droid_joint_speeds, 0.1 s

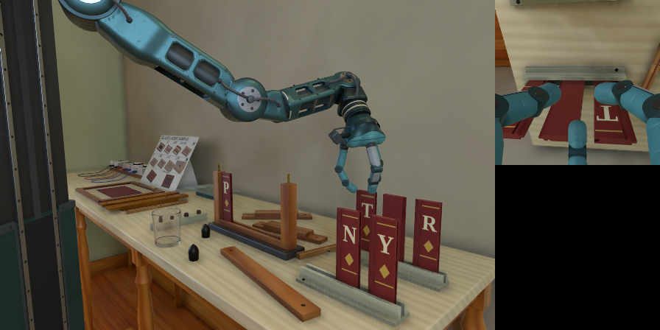R joints -29 51 53 -45 -106 -87, 607 193 213, 11 -3 -99, -27 96 -6, 37, tips 0 -27 152, 23 13 153, -23 13 152. Torso joints 826. Base. Camera 455 -598 364, -15 98 -13, 99 15 -2

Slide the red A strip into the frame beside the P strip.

[0.00, -0.03, 0.09, -0.01, -0.03, -0.03, 0.75, 0.000, 0.000, 0.000, 0.000, 0.000, 0.000, 0.000, 0.000, 0.000, 0.000, 0.210, 0.001, 0.12]
